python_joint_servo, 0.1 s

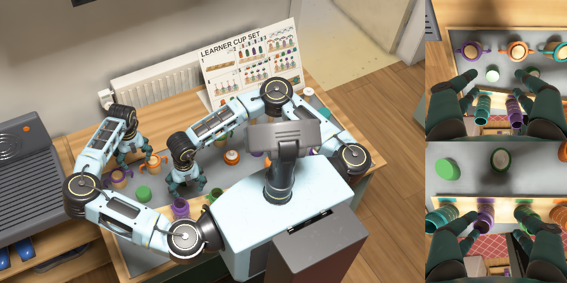R joints 98 -7 -101 89 -82 78 13, 346 128 165, 1 0 -100, -15 -99 -1, 59, tips 18 -38 131, 19 38 131, -19 38 131, -19 -38 131. L joints 104 46 -111 90 -81 79 -49, 520 238 176, 0 0 -100, -1 -100 0, 60, tips 19 38 131, 19 -38 131, -19 -38 131, -19 38 131. Torso joints 622. Base. Camera -357 349 1403, 54 -24 -81, -45 -89 -3
right.servo_j([1.706, -0.120, -1.755, 1.552, -1.439, 1.369, 0.227])
right.gripper.move(0.059)
right.move_thumb(0.018, -0.038, 0.131)
right.move_index(0.019, 0.038, 0.131)
right.move_middle(-0.019, 0.038, 0.131)
right.move_ring(-0.019, -0.038, 0.131)
left.servo_j([1.809, 0.804, -1.932, 1.579, -1.406, 1.381, -0.856])
left.gripper.move(0.060)
left.move_thumb(0.019, 0.038, 0.131)
left.move_index(0.019, -0.038, 0.131)
left.move_middle(-0.019, -0.038, 0.131)
left.move_ring(-0.019, 0.038, 0.131)
torso.move(0.622)
base.move(0.000, 0.000, 0.000)

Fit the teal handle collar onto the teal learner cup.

right.servo_j([1.727, 0.073, -1.762, 1.652, -1.435, 1.384, 0.114])
right.gripper.move(0.060)
right.move_index(0.019, 0.039, 0.131)
right.move_middle(-0.019, 0.039, 0.131)
left.servo_j([1.803, 0.786, -1.930, 1.574, -1.406, 1.377, -0.843])
left.move_index(0.019, -0.039, 0.131)
left.move_ring(-0.019, 0.039, 0.131)
